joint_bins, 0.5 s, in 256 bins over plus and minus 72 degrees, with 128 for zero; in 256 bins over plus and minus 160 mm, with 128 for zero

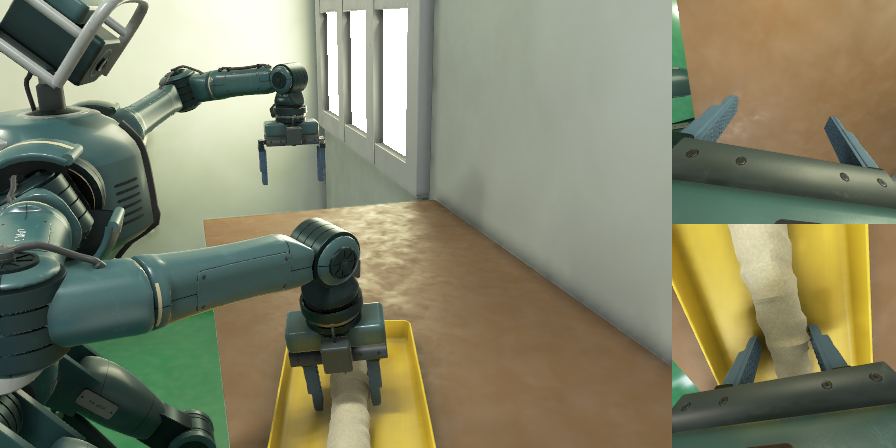R joints 115 85 -118 114 -85 74 -50, 396 -377 825, 14 17 -97, 97 -22 10, 59. L joints 117 61 -103 106 105 -96 -45, 427 293 937, 0 0 -100, 100 0 0, 110. Torso joints 263. Base. Camera 259 -1034 1266, 18 93 -31, 98 -20 -2

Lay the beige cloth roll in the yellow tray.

131 129 132 128 130 134 128 138 128 128 128 128 128 128 128 255 128 128 128 128
